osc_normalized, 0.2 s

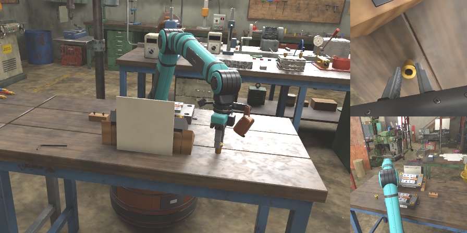R 674 519 40, 0 0 -100, -100 6 0, 28. Base. Camera 1677 691 524, -88 -30 -36, -34 94 5

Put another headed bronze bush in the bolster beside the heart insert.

[-0.007, -0.006, 0.043, 0.000, 0.000, 0.000, 1.00, 0.000, 0.000, 0.000]
